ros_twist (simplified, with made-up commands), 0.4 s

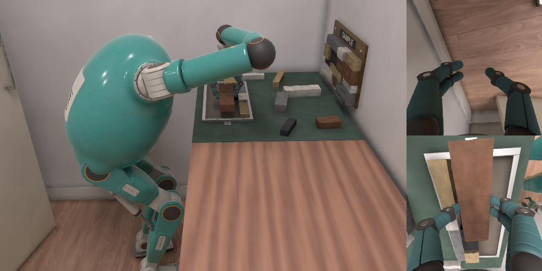R 369 -44 879, 0 0 -100, -97 25 0, 50, tips 0 -33 145, 12 34 147, -12 34 147. L -118 397 248, -3 7 -100, -48 -88 -5, 40, tips 0 29 146, 12 -28 147, -12 -28 147. Base. Camera -22 -1413 1484, 18 86 -49, 97 -23 -3

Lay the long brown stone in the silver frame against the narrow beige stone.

right_twist: {linear: {x: 0.003, y: 0.024, z: -0.019}, angular: {x: 0.00, y: 0.00, z: 0.00}}
right_gripper: {position: 0.035}
right_thumb: {thumb_x: 0.000, thumb_y: 0.000, thumb_z: 0.000}
right_index: {index_x: 0.000, index_y: 0.000, index_z: 0.000}
right_middle: {middle_x: 0.000, middle_y: 0.000, middle_z: 0.000}
left_twist: {linear: {x: 0.000, y: 0.000, z: 0.000}, angular: {x: 0.00, y: 0.00, z: 0.00}}
left_gripper: {position: 0.040}
left_thumb: {thumb_x: 0.000, thumb_y: 0.000, thumb_z: 0.000}
left_index: {index_x: 0.000, index_y: 0.000, index_z: 0.000}
left_middle: {middle_x: 0.000, middle_y: 0.000, middle_z: 0.000}
cmd_vel: {linear: {x: 0.000, y: 0.000}, angular: {z: 0.000}}
